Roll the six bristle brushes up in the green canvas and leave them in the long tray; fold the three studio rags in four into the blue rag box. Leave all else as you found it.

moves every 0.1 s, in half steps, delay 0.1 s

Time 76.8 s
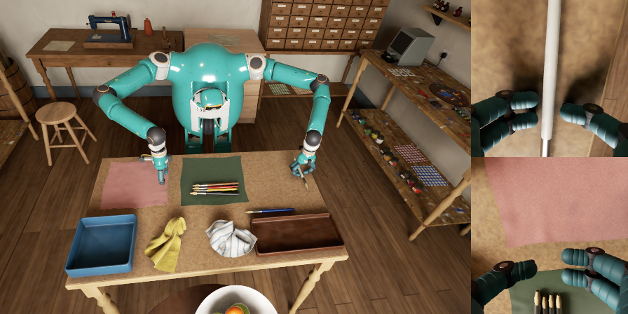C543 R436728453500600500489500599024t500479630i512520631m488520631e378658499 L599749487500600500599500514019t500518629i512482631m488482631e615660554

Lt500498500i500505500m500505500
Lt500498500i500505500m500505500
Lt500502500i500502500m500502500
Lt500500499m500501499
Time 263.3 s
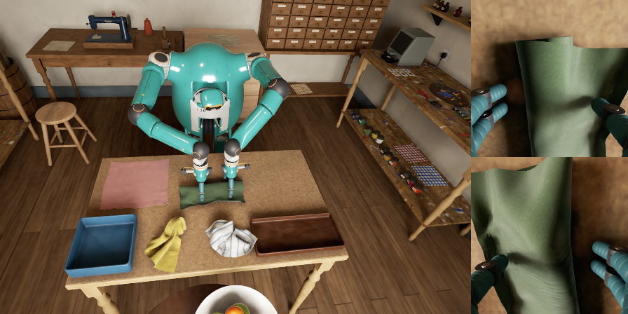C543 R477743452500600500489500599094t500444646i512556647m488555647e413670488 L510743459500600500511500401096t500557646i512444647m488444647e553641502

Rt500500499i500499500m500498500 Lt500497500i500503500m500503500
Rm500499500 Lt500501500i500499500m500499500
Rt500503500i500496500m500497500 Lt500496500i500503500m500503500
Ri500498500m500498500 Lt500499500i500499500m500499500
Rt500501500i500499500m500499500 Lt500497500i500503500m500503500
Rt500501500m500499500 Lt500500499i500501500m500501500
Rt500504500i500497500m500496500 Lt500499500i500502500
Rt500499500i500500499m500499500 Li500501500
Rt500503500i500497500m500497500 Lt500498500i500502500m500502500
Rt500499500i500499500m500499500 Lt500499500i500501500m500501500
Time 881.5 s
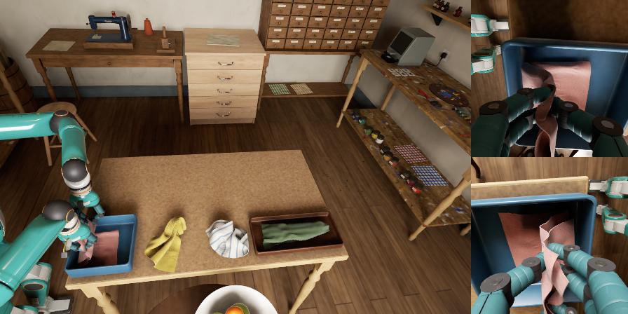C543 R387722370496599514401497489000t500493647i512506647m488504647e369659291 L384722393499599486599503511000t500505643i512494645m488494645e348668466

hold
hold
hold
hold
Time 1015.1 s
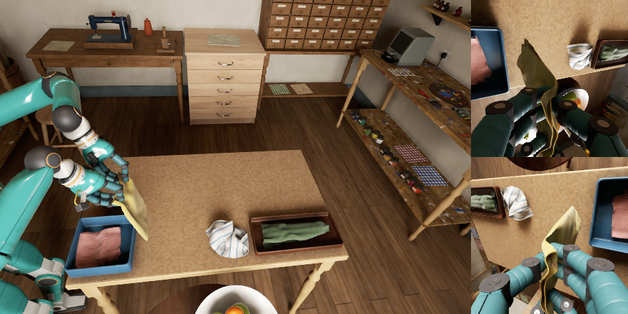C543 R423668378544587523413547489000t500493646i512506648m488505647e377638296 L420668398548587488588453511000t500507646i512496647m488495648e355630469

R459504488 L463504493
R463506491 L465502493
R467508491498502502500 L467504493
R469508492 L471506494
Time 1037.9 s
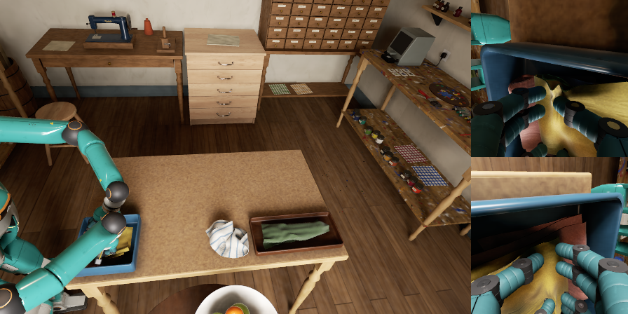C543 R391741372454589504411455490013t500485645i512515647m488514647e378676308 L385741393456589486589545510009t500513645i512487646m488487646e362671455

R496502499501500492500i500501500m500501500 L496500499501500492500t500506501i500499500m500499500
R494500499501500492500t500494501i500503500m500503500 L496500499501500492500t500508501i500496500m500496500
R494500499501500492500t500496501i500501500m500501500 L496500499501500490500i500498500m500498500
R494500499501500490500t500493500i500503500m500504500 L498502500501500490500t500508501i500496500m500496500
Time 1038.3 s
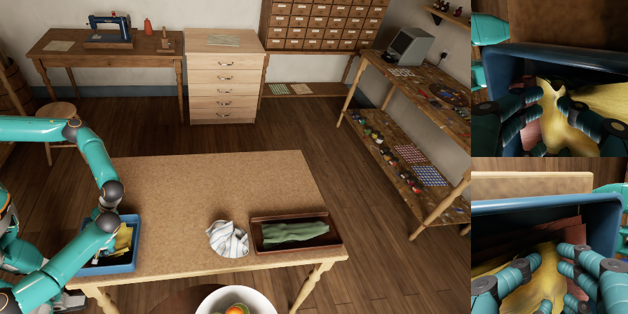C543 R390741372460592504409461490018t500481646i512517647m488517647e378675304 L385740393463592487592539510018t500518645i512484646m488484646e362669458

R496500499501500490500t500496500i500501500m500501500 L496500499501500490500i500498500m500498500
R496500499501500490500t500493500i500504500m500504500 L498500502501500490500t500508501i500497500m500497500
R496500499501500490500t500494501 L498500502502500488500
R498498500501500490500 L498500500502500488500
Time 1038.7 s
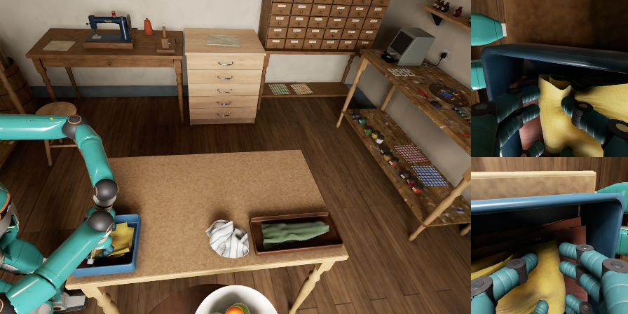C543 R389740372468595505406468489026t500477645i512520647m488520647e378674301 L384740393470595488595531511025t500523645i512481646m488481646e361668461

R500496500501500490500 L498496500502500488500t500504501
R500492500502500488500 L500492500502500488500t500502501
R498488500502500486500 L500488500502500486500t500503501
R498484500502500486500t500502500 L498484500502500486500t500496499i500502500m500502500
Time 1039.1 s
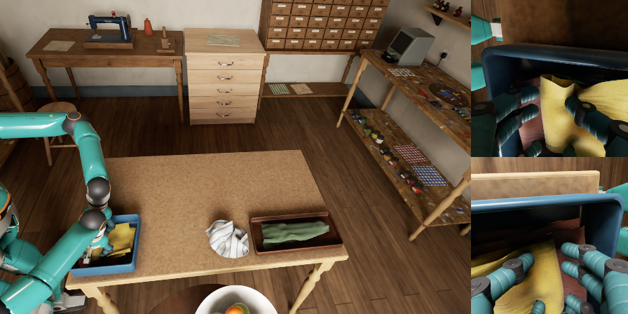C543 R389739372476597506403477489030t500474646i512521647m488521647e377672298 L384739393480597489597521511029t500527646i512480647m488480646e361665464

R498482500502500488500t500503500 L498482500502500486500t500495499i500499500m500499500
R500480500502500488500t500504500 L500480500502500488500t500494498i500502499m500502499
R502478500502500486500 L502476500500500488500t500497500i500499500m500499500
R506472499504500488500 L506470501500500488500
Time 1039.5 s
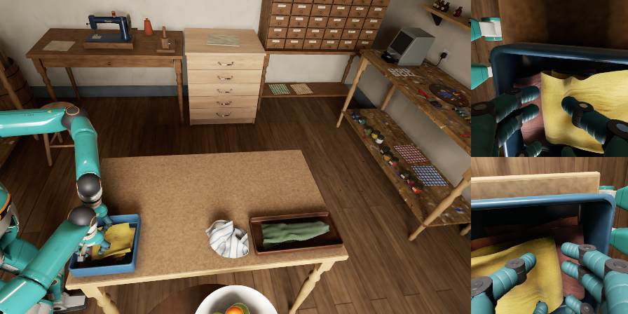C543 R389735372485599507402486489027t500477646i512521647m488521647e377670296 L384735393488599490599513511024t500522645i512481646m488481646e360662465

R510466499504500488500 L510466501500500488500
R512464500504500488500 L514464504500500488500
R514464500504500488500i500499500 L515464506497500490500i500499500m500499500
R516464502504500486500 L517464506497500490500
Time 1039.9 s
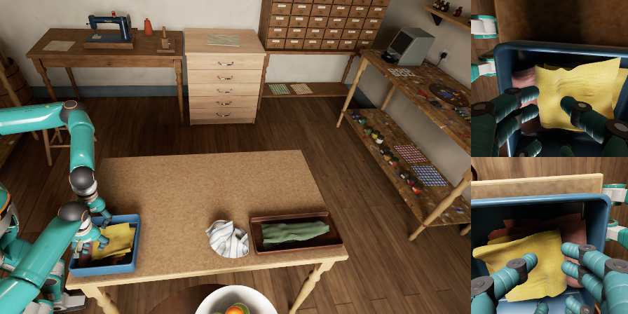C543 R392728372494599510401495489026t500478646i512521647m488521647e377666294 L387728394497599489599504511024t500521646i512480646m488481646e360657468

R516466502504500486500 L517466506500500488500t500501500m500499500
R518468501504500486500i500501500m500501500 L522468505502500486500t500502500i500498500m500498500
R524470501504500484500i500501500m500500499 L527470506502500484500t500501500i500499500m500499500
R528472502503500482500t500498500i500503500m500502500 L533472507503500482500t500502500i500497500m500498500
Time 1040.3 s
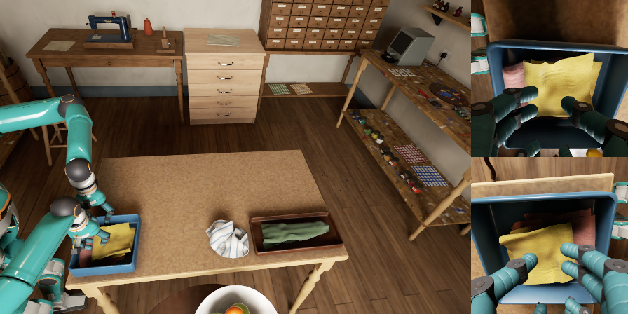C543 R397720373506599513401508489026t500478646i512521647m488521647e377660291 L392720395509599489599492511027t500522646i512479646m488479646e359651470

R534474501503500482500t500500499i500500499m500499500 L537472507503500482500t500501500i500499500m500499500
R536474501503500482500t500497499i500503499m500503500 L541474510503500480500t500503500i500497500m500497500
R536476501503500482500t500500499i500501500m500501500 L543476510503498482500t500501500i500499500m500499500
R532480501502500484500t500496500i500504500m500504500e500482498 L537480507502498484500t500503500i500497500m500497500
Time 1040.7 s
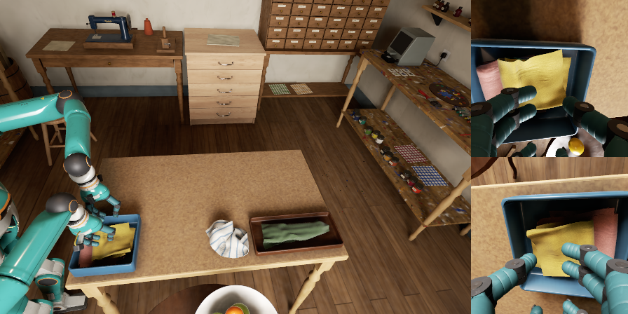C543 R404714373518597515402519489029t500476645i512522646m488522647e377658291 L400715396521597490597480511030t500524646i512477646m488477646e358649470

R526484502502500486500 L531484506502500486500e500484500
R516490500i500502500 L520492505
R506496501501500496500t500499500 L508496501501500496500
hold
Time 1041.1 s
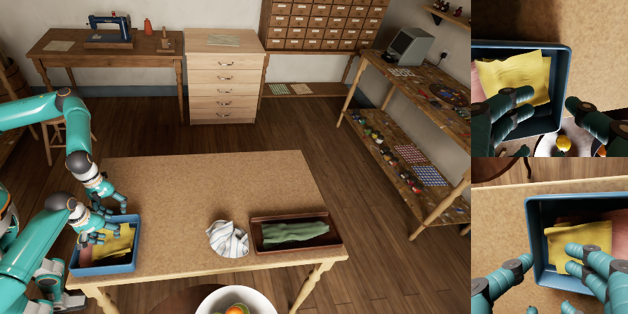C543 R409712373525596515404527489035t500473645i512525646m488525647e377655290 L406712398528596491596473511034t500526646i512475647m488475646e358646470

hold
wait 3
L498500500
hold
hold
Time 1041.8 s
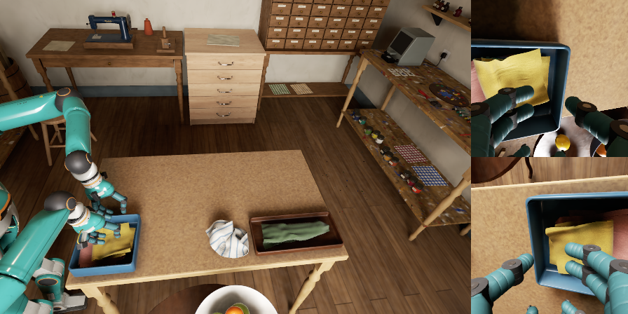C543 R409711373526595516405528489035t500473645i512525646m488525647e377655290 L406712397529595491595472511035t500526646i512475647m488475646e358646470

R502500498t500499500i500501500m500501500 L502500502t500501500m500499500
R512500498499500496500 L511500506501500496500
R523498495499502492500 L521498509501500492500i500499500
R531496494500502488500 L528496514504498488500m500499500
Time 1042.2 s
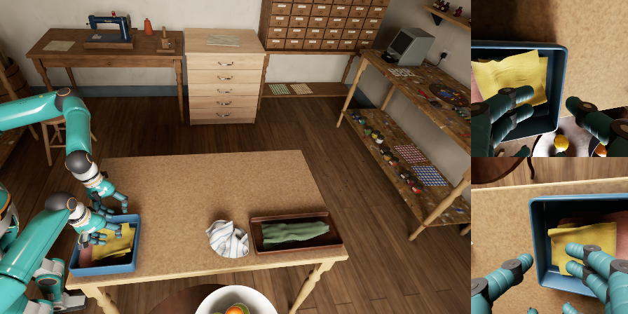C543 R410711372528595515405530489036t500473645i512526646m488526647e377655290 L407711398531595492595470511036t500527646i512475647m488474647e358646471

R537494493500502486500t500499500i500501500m500501500 L534494517504498486500t500501500m500499500
R542494492500500486500 L538494517504500486500i500499500
R546494492498500484500t500499500i500501500m500501500 L542496520506500485500t500501500i500499500m500499500
R548496493499502482500i500501500 L544496520506498483500
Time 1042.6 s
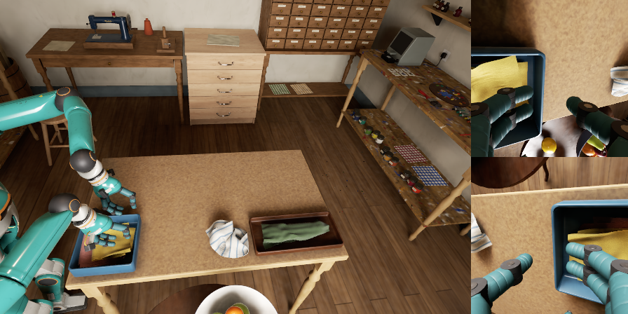C543 R419710371537592514409539490038t500472645i512526646m488527647e377655290 L415710402540592494591461510038t500528646i512474647m488473647e358646471

R547496495501502482500t500499500i500501500m500501500 L544496518504498482500t500501500i500499500m500499500
R545498496500500484500i500501500 L544496516504498484500i500499500
R545498496500500484500 L542500514504498484500
R547500498500502484500 L545502512504498482500
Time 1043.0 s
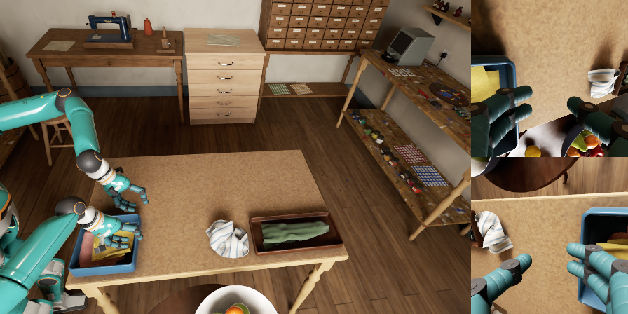C543 R429709369549586513414550490039t500471645i512527646m488528647e377655290 L425709406551586498586449510039t500529646i512473647m488473647e358646471

R548504501501502482500 L547504513504498482500
R550508501501502482500 L549506513504498484500e505506491
R552508501501502482500e502508512 L551508513504498482500
R554508502501502482500e504508515 L553510513504498482500
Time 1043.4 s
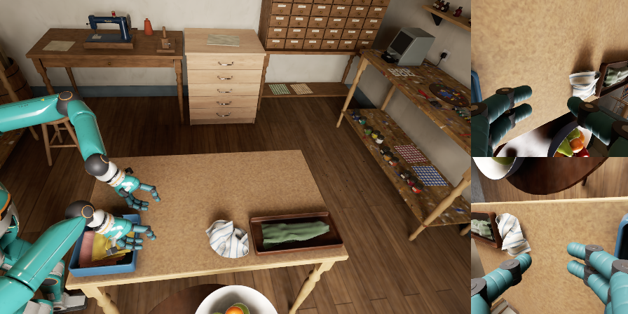C543 R440710369560579512421561491040t500471645i512528646m488528647e377658292 L436710408561579501579439509040t500529646i512472647m488472647e359648469

R554508504501502482500e504512515 L551510513504498482500
R548514503500502484500 L547514511504500484500
R544508502502500484500 L543508508502500484500
R536506501502500486500 L533508507502500488500
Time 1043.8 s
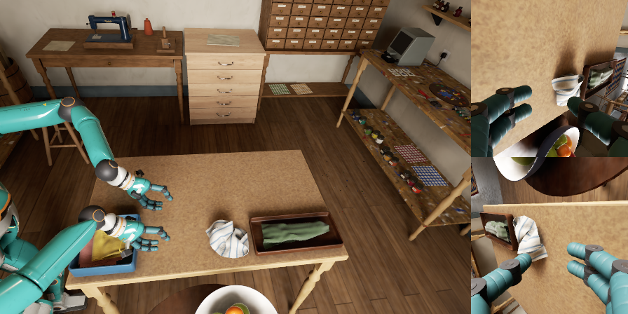C543 R452712369569571512429570492040t500471645i512528646m488528647e378660295 L447712411570571504570429508040t500529646i512472647m488472647e361652466

R526508502501500490500 L523508505501498492500
R514504502 L514502504501498494500
hold
L500500500
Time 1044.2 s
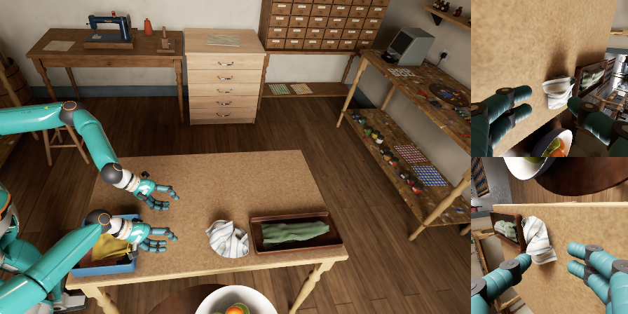C543 R456713370573567512433574493040t500471645i512528646m488528647e379663297 L452713411574567505566426508040t500529646i512472647m488472647e362655464

L500500500
hold
B500501499
B499503498
R500498500 B498505496
B498507494
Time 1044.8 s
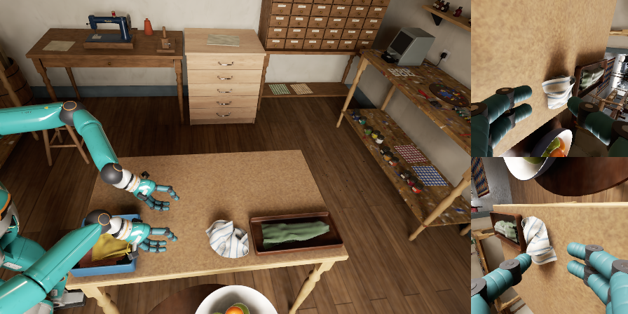C543 R456713369573567512433574493040t500471645i512528646m488528647e378663297 L452713411574567505566426507040t500529646i512472647m488472647e362655464

B497508492
B496510491
B496512490
B496515488
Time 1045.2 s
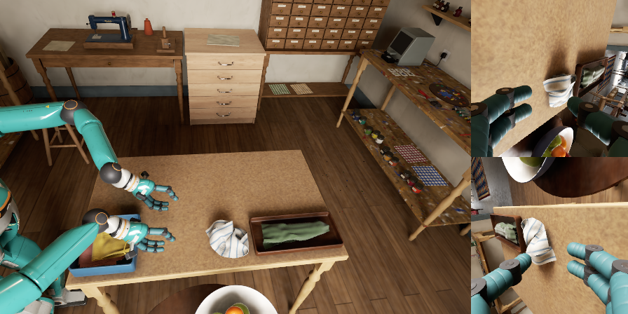C543 R454713369574567511433574494040t500471645i512528646m488528647e375663298 L451713411574567503567426506040t500529646i512472647m488472647e362655466

B495517486
B494518484
B493519483
B493521482
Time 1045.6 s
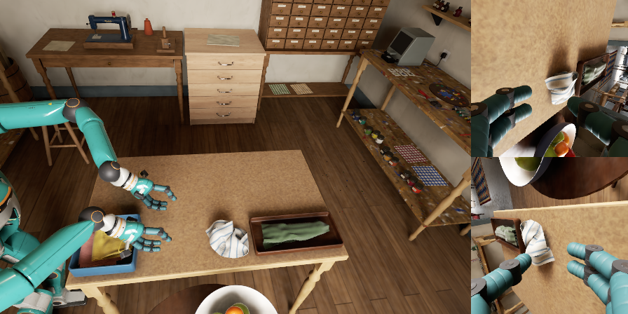C543 R451713369574567508433574497040t500471645i512528646m488528647e369663301 L449713411574567500567426503040t500529646i512472647m488472647e363655469

R500500500 B493523480
B492525478
B492526477
B491528476
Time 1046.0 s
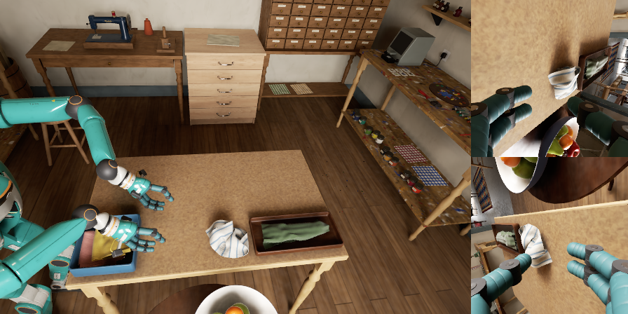C543 R446713368574567503433574501040t500471645i512528646m488528647e360663306 L447713410574567496567426499040t500529646i512472647m488472647e364655474

B491530475
B490531474
B490532473
B490533472
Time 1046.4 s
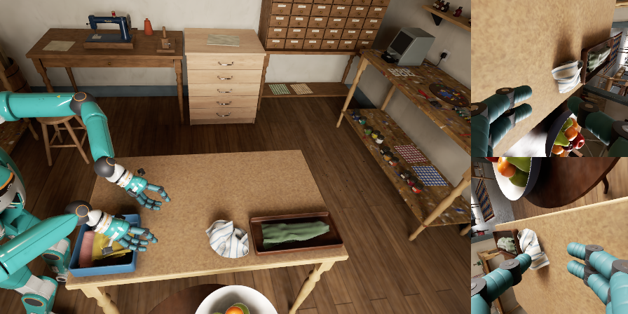C543 R440713369574567498433574506040t500471645i512528646m488528647e349663313 L443713411574567490567426494040t500529646i512472647m488472647e366655480

B489534471
B489535470
B489536468
B489537468
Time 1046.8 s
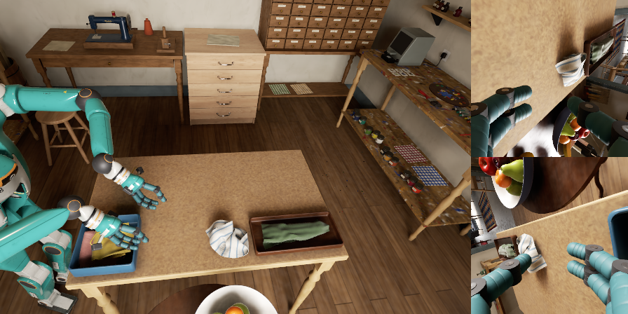C543 R432713369574567491434574512040t500471645i512528646m488528647e337663322 L440713411573567484566426488040t500529646i512472647m488472647e368655487

B488538467
B488539467
B488540466
B488540466
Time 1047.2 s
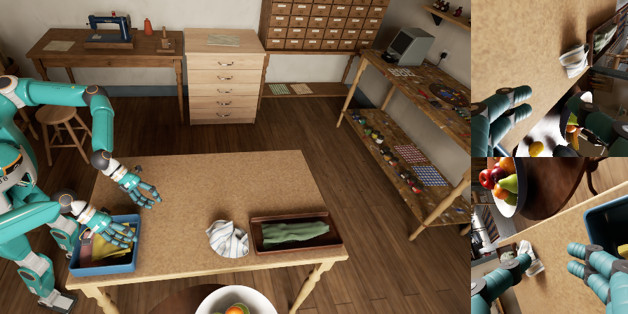C543 R423713371572567483436574519040t500471645i512528646m488528647e322663336 L435713411570567476564426481040t500529646i512472647m488472647e373655496

B487540465
B487541465
B487542465
B488542465
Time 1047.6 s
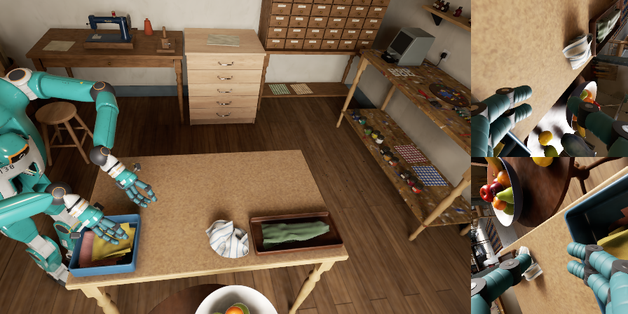C543 R416713373570567476438574525040t500471645i512528646m488528647e313663346 L431713412568567469562426475040t500529646i512472647m488472647e377655501

B488541464
B488541464
B487541464
B487541465
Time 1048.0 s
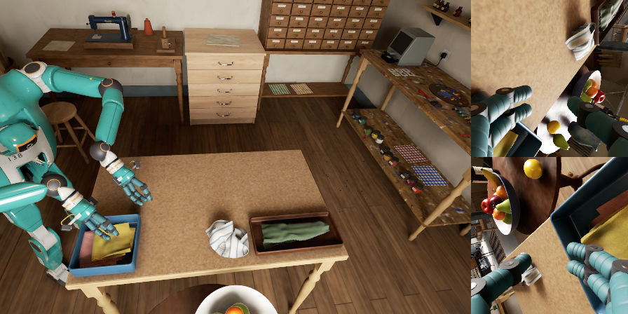C543 R408713376567567469441574532040t500471645i512528646m488528647e302663361 L427713414564567462559426469040t500529646i512472647m488472647e383655508

B487541465
B488541466
B488540466
B488539466
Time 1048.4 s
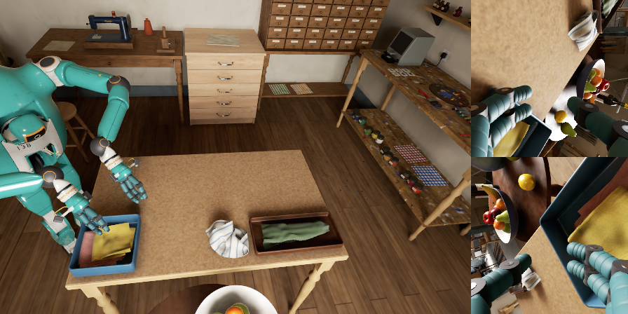C543 R400713381564567462445574538040t500471645i512528646m488528647e293663376 L423713416560567456555426463040t500529646i512472647m488472647e389655515

B488539466
B488538468
B489537469
B489536469
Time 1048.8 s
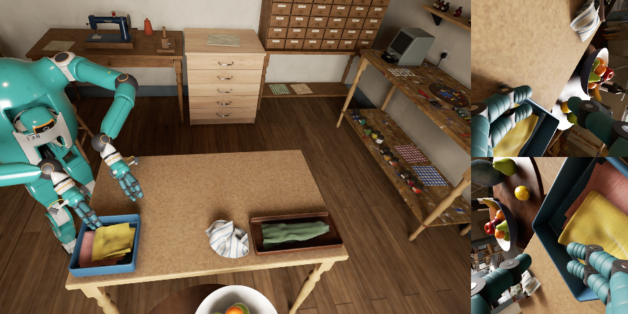C543 R393713386560567456449574543040t500471645i512528646m488528647e286663392 L420713418555567450551426457040t500529646i512472647m488472647e396655520

B489535469
B489534471
B490533472
B490532473
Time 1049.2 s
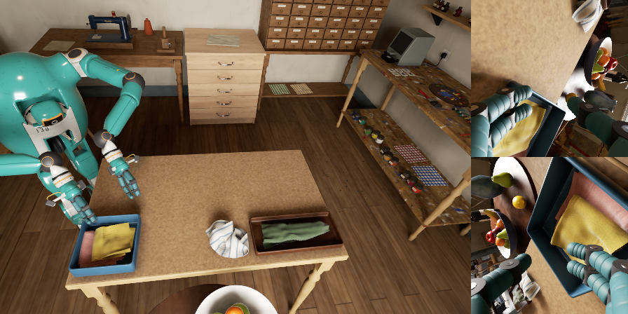C543 R387713391555567450453574548040t500471645i512528646m488528647e281663406 L417713420550567445547426453040t500529646i512472647m488472647e402655524

B491530474
B491529475
B491527476
B491526478
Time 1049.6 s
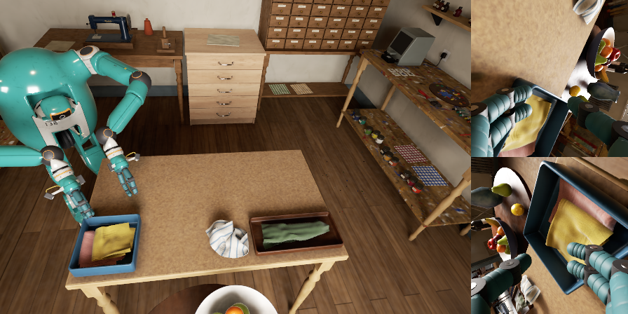C543 R382713396551567446457574551040t500471645i512528646m488528647e278663422 L414713423545567441543426449040t500529646i512472647m488472647e409655527

B492524479
B493523480
B494521482
B494519483
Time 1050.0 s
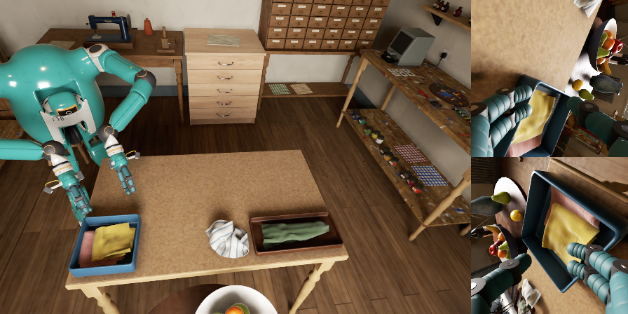C543 R379713400548567443460574554040t500471645i512528646m488528647e277663430 L412713425542567438540426447040t500529646i512472647m488472647e413655529

B494517485
B494516486
B495514488
B496512490
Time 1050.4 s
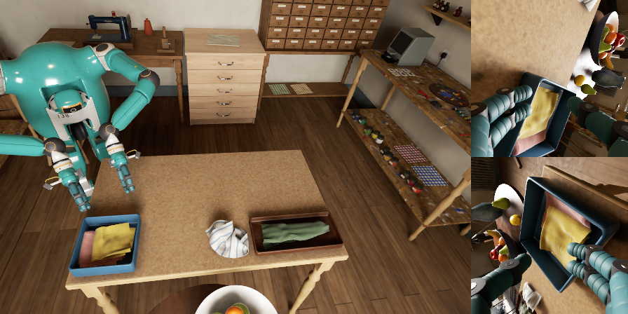C543 R376713402545567441463574556040t500471645i512528646m488528647e276663438 L411713426539567436537426445040t500529646i512472647m488472647e416655530

B497510492
B498509493
B498507494
B498504496
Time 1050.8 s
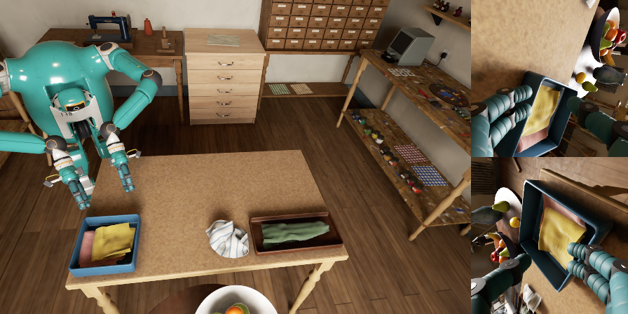C543 R375713404543567439464574557040t500471645i512528646m488528647e276663443 L411713427537567435536426444040t500529646i512472647m488472647e419655531

B499502498
hold
B501502499
B501504499
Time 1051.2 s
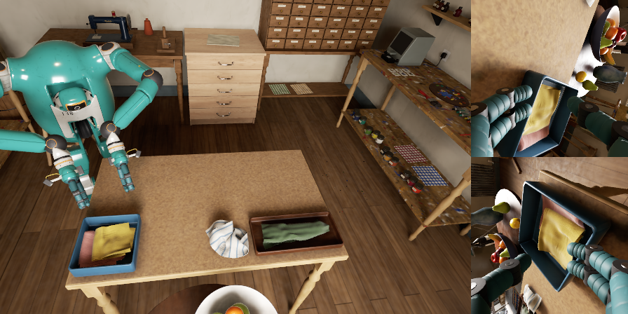C543 R375713405543567439465574557040t500471645i512528646m488528647e276663444 L410713427536567435535426443040t500529646i512472647m488472647e420655531

B502506498
B502507497
B503509496
B503512495
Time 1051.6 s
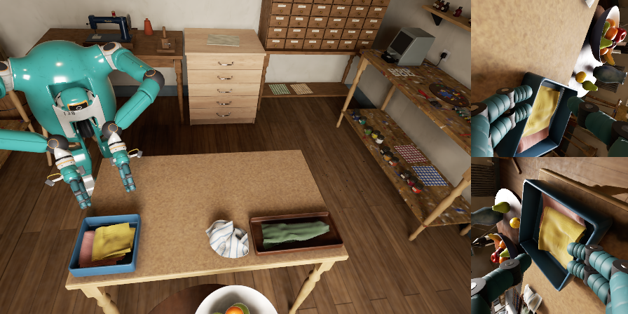C543 R376713405542567439465574557040t500471645i512528646m488528647e277663445 L412713427536567435535426443040t500529646i512472647m488472647e421655531

B504514494
B505515494
B506517493
B506519492
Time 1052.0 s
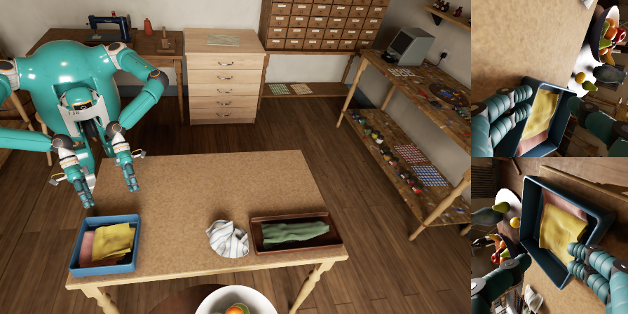C543 R379713406541567438466574558040t500471645i512528646m488528647e281663447 L415713427535567434534426443040t500529646i512472647m488472647e427655531

B506521491
B507522491
B508524490
B508526489
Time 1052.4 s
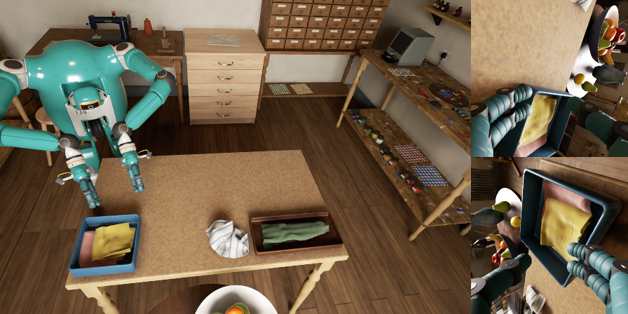C543 R385713406540567437468574559040t500471645i512528646m488528647e289663451 L422713427533567433532425442040t500529646i512472647m488472647e437655530

B508527489
B509528489
B510530488
B510532487
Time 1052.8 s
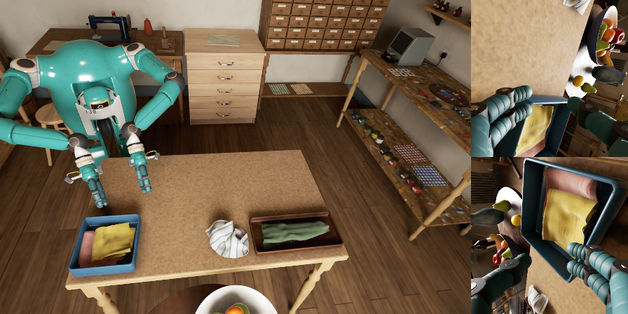C543 R391713407538567436469574560040t500471645i512528646m488528647e295663454 L428713426531567432531426441040t500529646i512472647m488472647e445655529

B510533486
B511534486
B511535485
B511535485
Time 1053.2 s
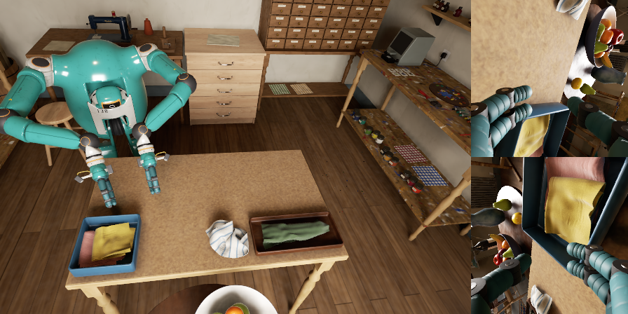C543 R399713407535567434472574561040t500471645i512528646m488528647e305663458 L437713425528567431528426440040t500529646i512472647m488472647e459655527

B512536485
B512537485
B512539484
B512539484
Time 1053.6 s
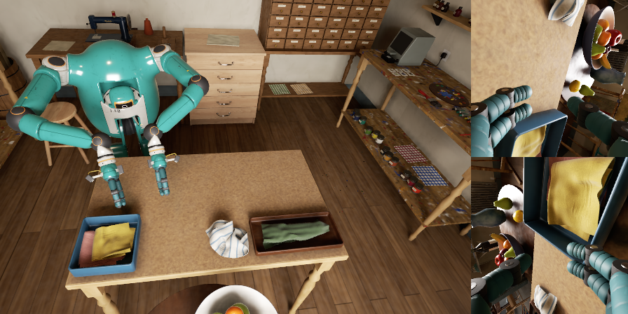C543 R407713407532567433475574562040t500471645i512528646m488528647e316663462 L446713423525567430525426438040t500529646i512472647m488472647e473655524

B513540483
B513540483
B513540483
B513540484
